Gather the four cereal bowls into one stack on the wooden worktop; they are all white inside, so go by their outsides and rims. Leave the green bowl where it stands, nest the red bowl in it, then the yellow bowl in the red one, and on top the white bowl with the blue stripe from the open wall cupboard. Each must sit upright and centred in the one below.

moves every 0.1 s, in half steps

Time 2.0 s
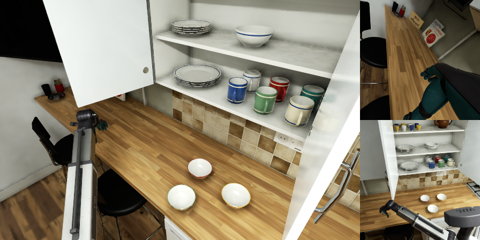C534 R376693496500600500494500600093t515490622i521603619m504605623r487605619l472601598e387652446

R501500502
hold
Ri501500500r500493502l500498501
Ri502500500m501500500r500464501l501481507
Ri502500500m502500500r501442485l504457503
Rm502500500r503439464l509440482
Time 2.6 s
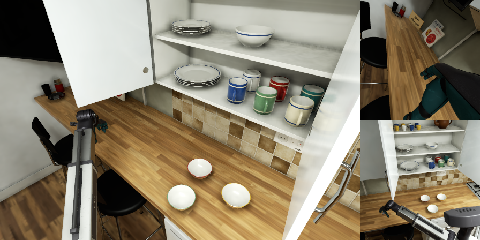C534 R376694496500600500494500600093t515490622i523603619m505605623r487571621l473582605e387652446

Rr504461462l509451468
Rr503483472l507474470
Rl503492483
Rl502499495
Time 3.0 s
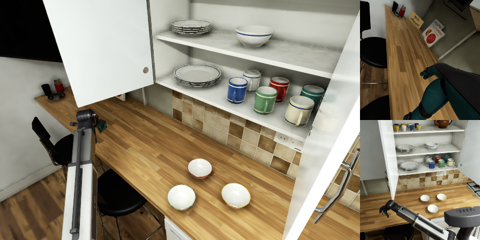C534 R376694496500600500494500600093t515490622i523603619m506605623r491531581l481533573e387652446

Rr500500497l501499498
R503502501l501500499e502500499
hold
Re502498499
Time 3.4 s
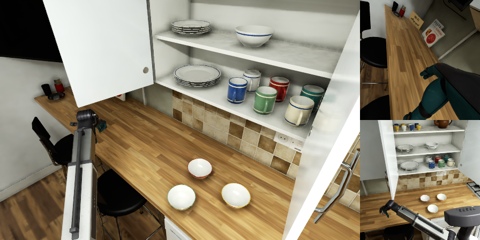C534 R376694496500600500494500600093t515490622i523603619m506605623r491531579l482532571e387652446

Re500498500
Re501494497
Re500496500
Re502496499
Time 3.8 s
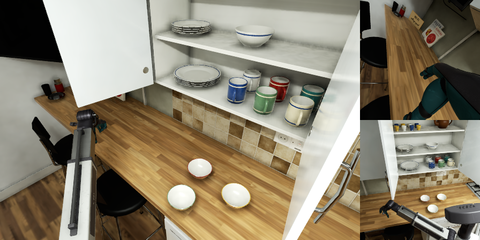C534 R376694496500600500494500600093t515490622i523603619m506605623r491531579l482532571e387651446

Re502496499
Re500496500
Re500494500
Re502494499
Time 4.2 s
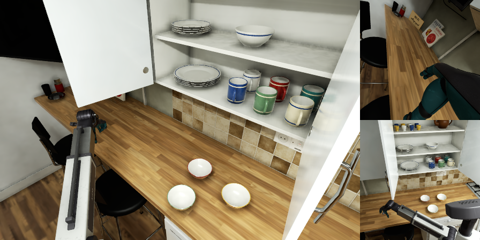C534 R376694496500600500494500600093t515490622i523603619m506605623r491531579l482532571e387649445

Re500496500
Re500494500
Re500494500
Re502494499
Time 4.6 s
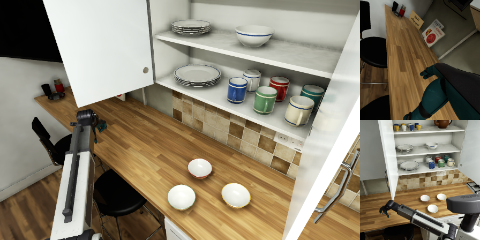C534 R376694496500600500494500600093t515490622i523603619m506605623r491531579l482532571e387648445

R501500502e500496500
Re500494500
hold
R503498501e500496500
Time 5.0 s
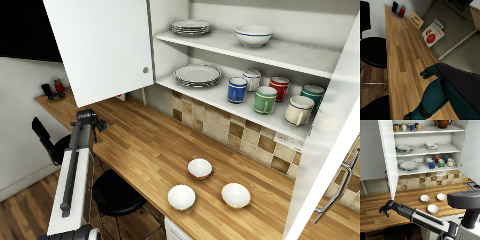C534 R376694496500600500494500600093t515490622i523603619m506605623r491531579l482532571e387647445

hold
hold
hold
hold
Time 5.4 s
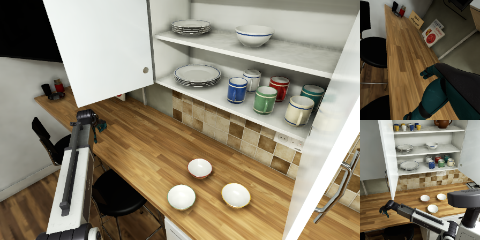C534 R376694496500600500494500600093t515490622i523603619m506605623r491531579l482532571e387647445

hold
R522502497503508501500t500504500i500497501m500497500
R543506492504518499500t500507500i500494502m500493500
R563510486507526500500t500510500i500491503m500490500
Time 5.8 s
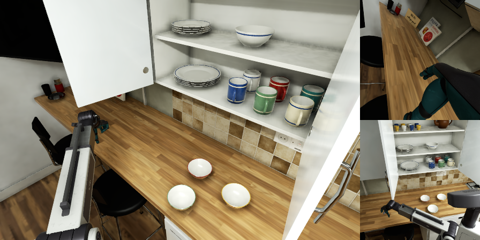C534 R381694495500600502501498600093t515494622i523601620m506602623r491531579l482532571e389648443

R576512484511530498500t500511500i500492502m500489500
R584512481511532495500t500511500i500491502m500489500
R586512480509534496500t500511500i500491501m500489500
R586512480511534495500t500510500i500490501m500489500
